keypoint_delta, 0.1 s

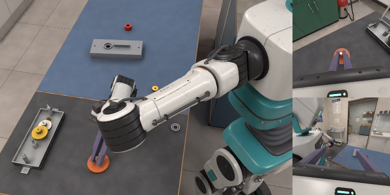R 482 455 915, -93 19 -31, -28 16 95, 128. L -161 852 443, -35 77 -53, -84 0 55, 14. Base. Camera 883, 0 77 64, 100 0 0

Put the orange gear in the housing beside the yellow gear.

L500493500512500492488500508 B500500500
